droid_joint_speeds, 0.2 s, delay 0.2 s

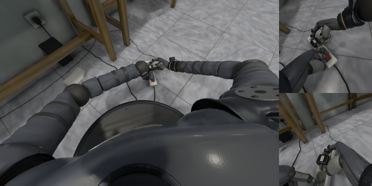R joints 40 57 -82 78 21 15 106, 541 -252 59, 11 80 -59, 99 -14 0, 33, tips 17 24 124, 25 72 125, 12 72 125, -10 41 57, -21 40 53. L joints 53 -6 -88 71 43 -64 66, 419 -201 62, -39 -12 -91, -88 36 32, 0, tips 33 -78 94, 29 -109 121, 5 -40 64, -10 -38 59, -22 -37 55. Torso joints 11. Camera 104 -17 698, 38 -12 -92, -31 -95 0

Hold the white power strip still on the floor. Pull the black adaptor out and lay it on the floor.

[0.09, 0.10, -0.04, 0.16, 0.00, -0.08, 0.06, 0.81, 0.000, 0.000, 0.000, 0.000, 0.000, 0.000, 0.000, 0.000, 0.000, 0.000, 0.000, 0.000, -0.002, 0.006, -0.006, 0.00, 0.00, 0.00, 0.01, 0.00, 0.00, 0.00, 1.00, 0.000, 0.000, 0.000, -0.003, 0.001, 0.006, 0.000, 0.000, 0.000, 0.000, 0.000, 0.000, 0.000, 0.000, 0.000, 0.001]
